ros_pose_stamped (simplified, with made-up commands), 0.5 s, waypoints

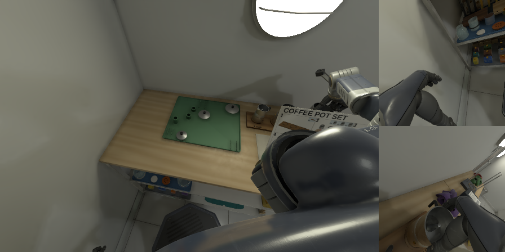R 256 -841 954, 0 0 -100, -20 -98 0, 80, tips 16 -6 125, 24 89 126, 6 89 127, -10 43 56, -22 42 51. L 140 362 602, 0 0 -100, -100 -10 0, 96, tips 15 12 123, 21 -106 124, 4 -106 125, -13 -107 122, -28 -104 102. Base. Camera 98 -33 1454, 55 -25 -80, -41 -91 0
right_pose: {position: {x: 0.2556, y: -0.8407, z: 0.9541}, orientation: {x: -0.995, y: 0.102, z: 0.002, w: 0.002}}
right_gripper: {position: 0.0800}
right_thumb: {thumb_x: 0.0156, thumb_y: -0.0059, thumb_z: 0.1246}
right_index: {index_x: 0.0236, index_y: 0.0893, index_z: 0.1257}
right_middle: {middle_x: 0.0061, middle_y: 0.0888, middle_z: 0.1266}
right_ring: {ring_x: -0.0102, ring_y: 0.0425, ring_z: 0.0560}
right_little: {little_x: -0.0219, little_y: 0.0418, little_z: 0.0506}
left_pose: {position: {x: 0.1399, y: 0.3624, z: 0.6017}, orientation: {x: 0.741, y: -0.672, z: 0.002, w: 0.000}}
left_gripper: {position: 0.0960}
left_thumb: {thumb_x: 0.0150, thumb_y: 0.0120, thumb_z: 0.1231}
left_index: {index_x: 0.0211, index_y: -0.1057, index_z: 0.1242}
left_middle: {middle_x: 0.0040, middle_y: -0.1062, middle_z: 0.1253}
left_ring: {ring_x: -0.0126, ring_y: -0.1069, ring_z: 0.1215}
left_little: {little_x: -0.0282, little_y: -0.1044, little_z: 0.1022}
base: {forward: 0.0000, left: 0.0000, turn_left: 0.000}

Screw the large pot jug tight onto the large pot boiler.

right_pose: {position: {x: 0.2566, y: -0.8412, z: 0.9554}, orientation: {x: -0.981, y: -0.194, z: -0.001, w: 0.001}}
right_gripper: {position: 0.0649}
right_thumb: {thumb_x: 0.0175, thumb_y: 0.0360, thumb_z: 0.1254}
right_index: {index_x: 0.0212, index_y: 0.0613, index_z: 0.1227}
right_middle: {middle_x: 0.0063, middle_y: 0.0648, middle_z: 0.1223}
right_ring: {ring_x: -0.0104, ring_y: 0.0428, ring_z: 0.0559}
right_little: {little_x: -0.0214, little_y: 0.0418, little_z: 0.0505}
left_pose: {position: {x: 0.1401, y: 0.3625, z: 0.6016}, orientation: {x: 0.741, y: -0.672, z: 0.002, w: 0.000}}
